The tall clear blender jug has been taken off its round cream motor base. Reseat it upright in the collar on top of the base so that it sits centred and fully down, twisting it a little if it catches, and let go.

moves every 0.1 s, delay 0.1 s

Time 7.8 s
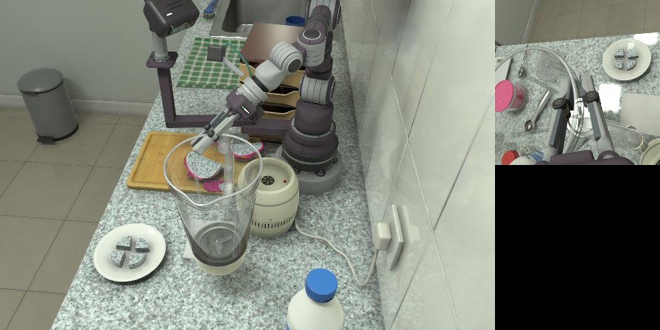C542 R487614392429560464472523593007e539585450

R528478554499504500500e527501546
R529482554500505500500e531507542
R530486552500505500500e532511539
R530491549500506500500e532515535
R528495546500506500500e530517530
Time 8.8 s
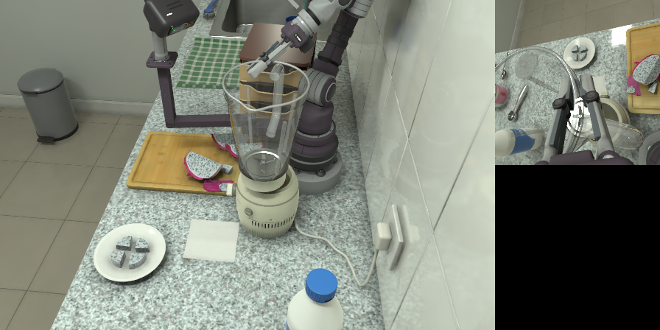C542 R509604432425560474485522596007e561593480

R507502511
hold
R502499502499501499500
hold
R500499500
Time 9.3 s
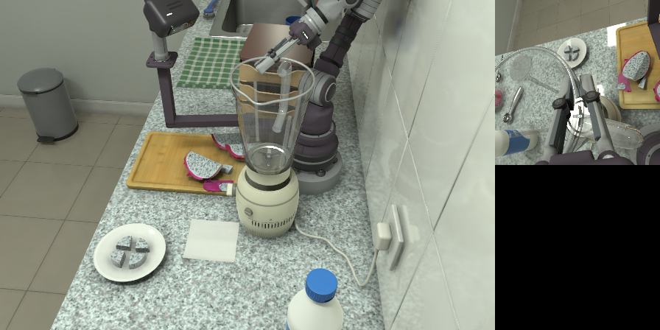C542 R512605437424560477488522597007e564596482

hold
hold
R500501500
R500503501
R501505501
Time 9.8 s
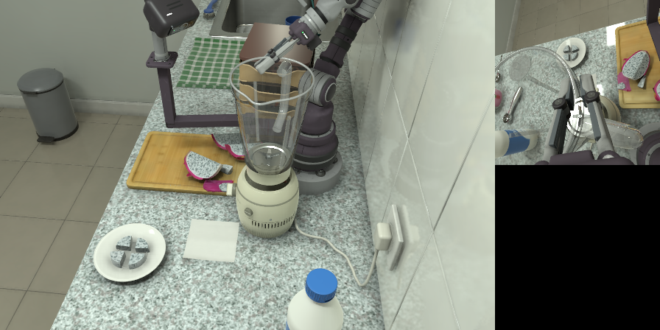C542 R512605437424561477489522597007e564596482

R501506501500500500500
R501506500
R500506500
R500506500
R500506500
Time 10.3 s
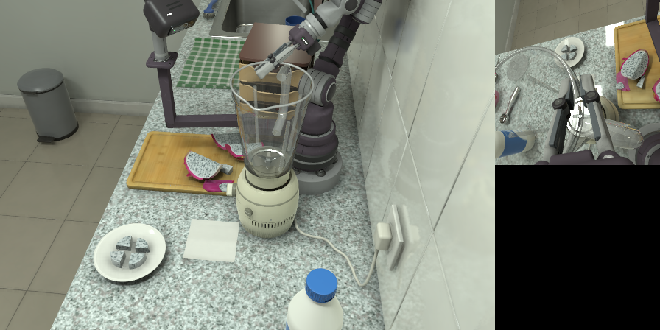C542 R512608437423560478489522597007e563597484

R501506501
R501506500
R501506500
R500506500
R500507500
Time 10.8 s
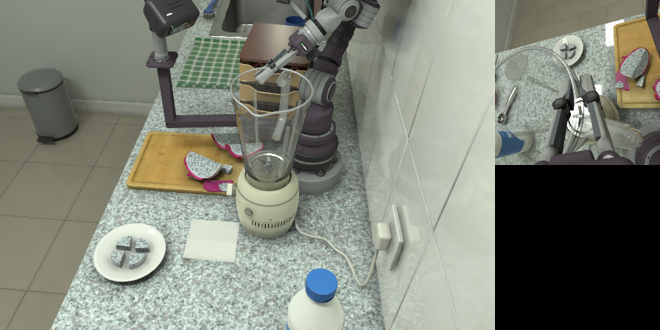C542 R512611437423560478489522597007e562597486

R500507500
R501507500
R501506500
R500499500
R500499500
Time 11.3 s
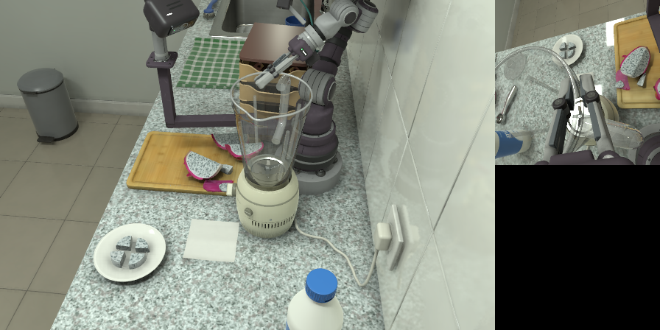C542 R512613437423560477488522597007e561598487

hold
hold
hold
hold
hold
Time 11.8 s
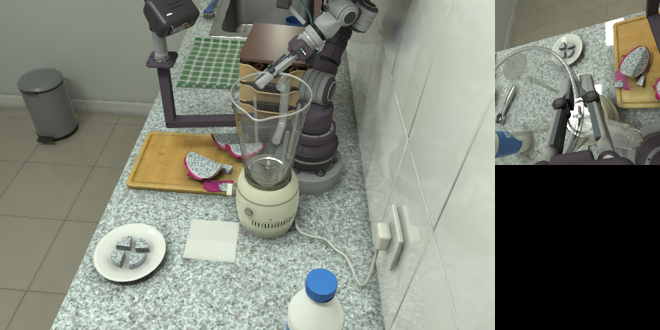C542 R512613437423560478489522597007e561598487

hold
R500500500500500500535
hold
hold
hold
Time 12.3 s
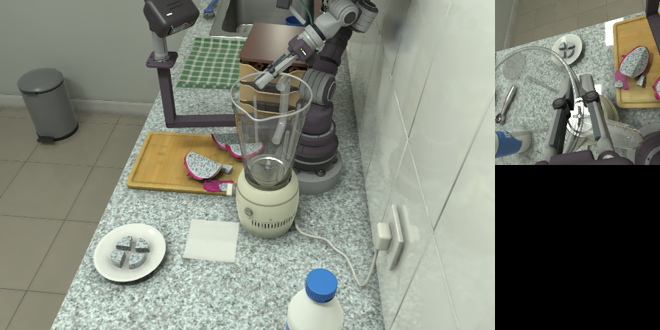C542 R512613437423560478489521597007e561597487

hold
hold
hold
hold
hold
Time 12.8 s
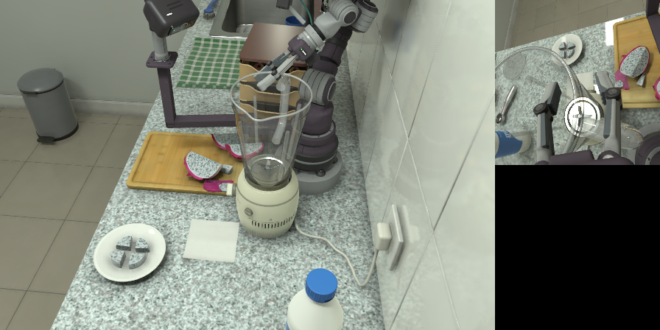C542 R512613437424560478489522597042e561598487

hold
R500499500
R500494499498500500500
R500481498493499501500
R499465499487499503500
R499452502483499506500
R498450506483500508500
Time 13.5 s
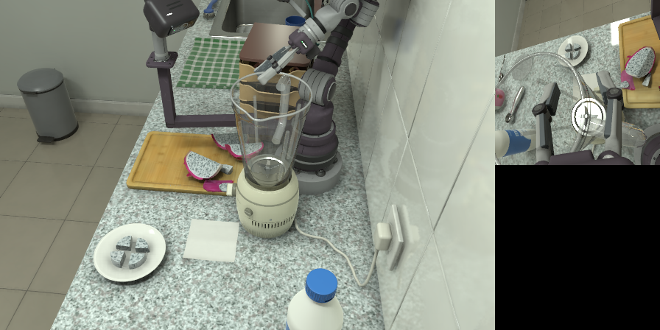C542 R512608436423558473488528595042e562598486

R498460507487500507500
R499476505
hold
hold
hold
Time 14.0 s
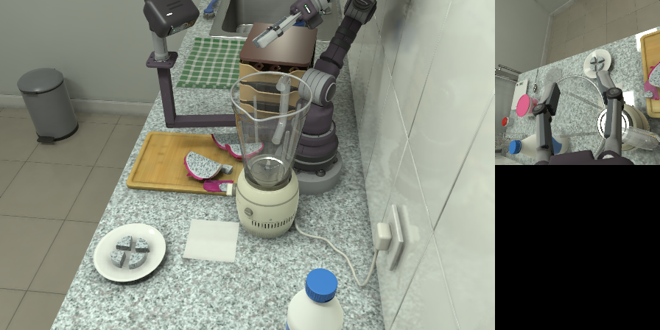C542 R511593438420547464485542589042e565598485

hold
hold
hold
hold
hold
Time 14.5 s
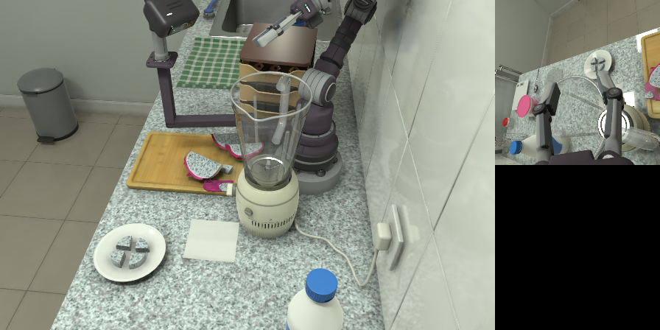C542 R511593438419547464485542589042e565599485

hold
hold
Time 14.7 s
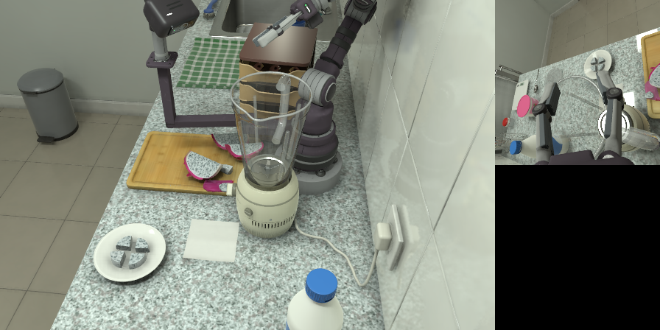C542 R511593438419547464485542589042e565599485

hold
hold
hold
hold
hold
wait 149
done
